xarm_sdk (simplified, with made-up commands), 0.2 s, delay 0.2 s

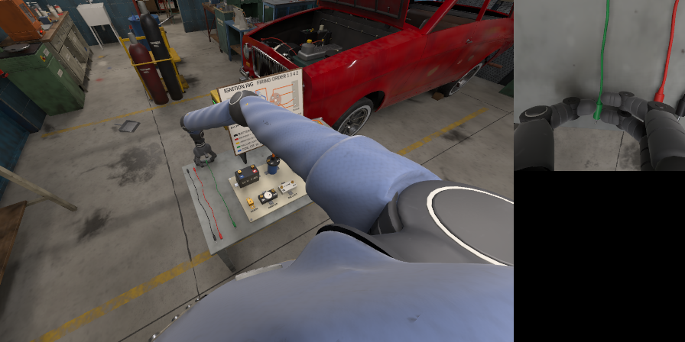R 963 -52 821, 0 1 -100, -8 100 1, 4, tips 0 -16 158, 15 11 159, -15 12 159. Base. Camera 127 -35 1721, 55 -26 -79, -43 -90 0
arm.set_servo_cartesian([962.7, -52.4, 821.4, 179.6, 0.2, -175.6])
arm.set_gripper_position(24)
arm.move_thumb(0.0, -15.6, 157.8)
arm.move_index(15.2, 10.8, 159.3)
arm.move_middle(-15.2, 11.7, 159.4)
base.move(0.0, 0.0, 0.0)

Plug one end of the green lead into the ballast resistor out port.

arm.set_servo_cartesian([961.4, -53.4, 825.3, 179.6, 0.2, -176.1])
arm.set_gripper_position(0)
arm.move_thumb(0.0, -5.3, 152.3)
arm.move_index(15.2, 3.2, 155.4)
arm.move_middle(-15.2, 3.0, 155.4)
base.move(0.1, 0.2, 0.0)
